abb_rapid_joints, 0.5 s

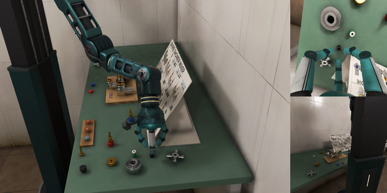R joints 31 36 54 -29 -63 -130, 523 -318 903, 0 0 -100, -28 96 0, 31, tips 0 -24 152, 21 12 153, -21 12 152. Torso joints 786. Base. Camera 727 -1060 1544, -25 83 -50, 97 26 -5
MoveAbsJ [30.7,36.2,54.4,-29.5,-62.6,-129.7], vmax, fine, tool0;
g_MoveTo 31.4;
Set_thumb [0.0,-24.1,152.4];
Set_index [20.7,12.0,152.7];
Set_middle [-20.7,12.0,152.3];
Set_torso [785.6];
Set_base [0.0,0.0,0.0];

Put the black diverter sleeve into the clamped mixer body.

MoveAbsJ [30.9,36.8,46.3,-31.8,-55.6,-125.2], vmax, fine, tool0;
g_MoveTo 31.6;
Set_thumb [0.0,-23.9,152.4];
Set_index [20.7,12.2,152.8];
Set_middle [-20.7,12.2,152.2];
Set_base [-0.2,0.0,0.0];
